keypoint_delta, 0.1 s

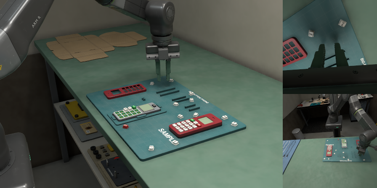R 47 464 1182, -1 100 -1, 100 1 2, 20. Base. Camera 507, -3 40 91, 100 6 0

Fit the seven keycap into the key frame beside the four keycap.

R522504535505500516500500487 B500500500
